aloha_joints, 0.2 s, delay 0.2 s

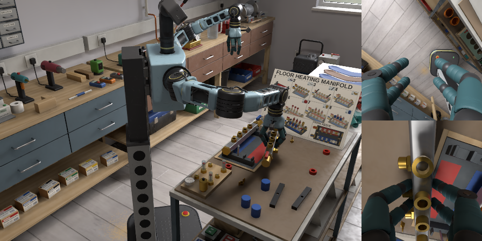R joints 105 65 -114 108 -88 78 70, 452 -301 105, 0 0 -100, -88 48 0, 23, tips 19 -19 130, 19 21 131, -19 20 131, -19 -19 130. L joints 101 64 -74 92 -84 116 -60, 463 359 310, 0 0 -100, 0 -100 0, 40, tips 19 28 131, 19 -28 131, -19 -28 131, -19 28 131. Torso joints 734. Base. Camera -103 -1535 889, 12 88 -46, 99 -15 -2
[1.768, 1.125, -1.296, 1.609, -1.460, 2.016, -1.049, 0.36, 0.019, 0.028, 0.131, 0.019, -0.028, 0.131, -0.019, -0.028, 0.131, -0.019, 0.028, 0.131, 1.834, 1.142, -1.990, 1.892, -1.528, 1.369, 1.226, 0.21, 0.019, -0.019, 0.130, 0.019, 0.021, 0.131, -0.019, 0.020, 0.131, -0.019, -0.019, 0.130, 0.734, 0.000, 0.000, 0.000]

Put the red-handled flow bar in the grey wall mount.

[1.767, 1.128, -1.297, 1.612, -1.460, 2.014, -1.050, 0.36, 0.019, 0.028, 0.132, 0.019, -0.028, 0.131, -0.019, -0.028, 0.131, -0.019, 0.028, 0.131, 1.868, 1.108, -1.897, 1.910, -1.473, 1.471, 0.270, 0.07, 0.019, 0.007, 0.117, 0.019, -0.018, 0.107, -0.019, -0.019, 0.107, -0.019, 0.019, 0.107, 0.735, 0.000, 0.000, 0.000]
